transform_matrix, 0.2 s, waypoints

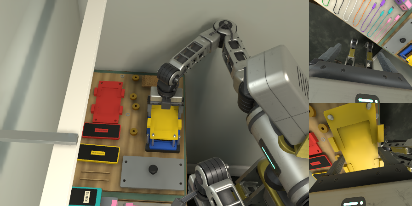R 276 -392 920, 0 0 -100, -94 34 0, 99. L 347 74 1076, 0 0 -100, 0 -100 0, 110. Base. Camera 655 486 2103, -23 -60 -76, -95 31 4
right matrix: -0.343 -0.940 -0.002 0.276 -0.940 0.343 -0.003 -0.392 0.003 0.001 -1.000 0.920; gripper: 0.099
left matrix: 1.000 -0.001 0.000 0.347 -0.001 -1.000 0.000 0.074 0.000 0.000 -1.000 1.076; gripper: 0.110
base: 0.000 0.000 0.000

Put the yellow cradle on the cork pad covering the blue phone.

right matrix: -0.349 -0.937 -0.001 0.276 -0.937 0.349 -0.003 -0.391 0.003 0.000 -1.000 0.910; gripper: 0.089
left matrix: 1.000 0.000 0.000 0.346 0.000 -1.000 0.000 0.074 0.000 0.000 -1.000 1.076
